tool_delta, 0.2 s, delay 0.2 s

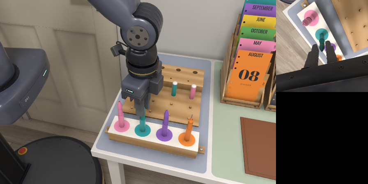R 6 415 381, 0 100 0, 48 0 88, 19. Base. Camera 537, -1 69 73, 100 2 0

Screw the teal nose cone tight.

R500500500500500535490 B500500500
